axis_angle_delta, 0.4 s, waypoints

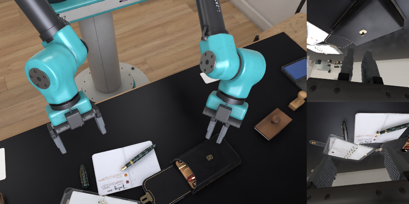R 756 -261 137, 40 4 -92, -7 100 1, 94. L 887 51 107, 33 -46 -83, 80 60 -1, 18. Camera 1158 -262 774, -53 26 -81, 44 90 0

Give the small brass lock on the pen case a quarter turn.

right position: 0.0 0.0 -0.1; rotation: -0.25 -0.90 0.36 0.5
left position: 0.7 -0.5 -0.2; rotation: -0.31 -0.63 -0.71 1.4
